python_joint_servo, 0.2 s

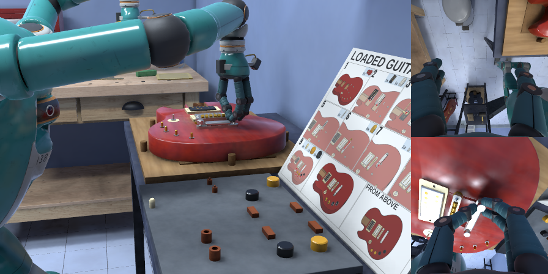R joints 124 28 -73 61 -86 99 -60, 579 23 933, 1 -5 -100, 51 -86 5, 6, tips 0 -12 145, 12 11 146, -12 11 146. L joints 112 121 -63 121 -63 102 -59, 341 417 1026, 1 0 -100, 0 -100 0, 126, tips 0 75 145, 12 -74 147, -12 -74 147. Torso joints 379. Base. Camera 366 -1059 1209, 13 95 -29, 99 -13 0
right.servo_j([2.158, 0.485, -1.276, 1.071, -1.502, 1.723, -1.050])
right.gripper.move(0.006)
right.move_thumb(0.000, -0.012, 0.145)
right.move_index(0.012, 0.011, 0.146)
right.move_middle(-0.012, 0.011, 0.146)
left.servo_j([1.960, 2.117, -1.092, 2.106, -1.093, 1.787, -1.034])
left.gripper.move(0.126)
left.move_thumb(0.000, 0.075, 0.145)
left.move_index(0.012, -0.074, 0.147)
left.move_middle(-0.012, -0.074, 0.147)
torso.move(0.379)
base.move(0.000, 0.000, 0.000)

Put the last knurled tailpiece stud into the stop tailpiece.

right.servo_j([2.154, 0.482, -1.278, 1.069, -1.504, 1.719, -1.049])
right.gripper.move(0.000)
right.move_thumb(0.000, -0.005, 0.143)
right.move_index(0.012, 0.006, 0.144)
right.move_middle(-0.012, 0.005, 0.144)
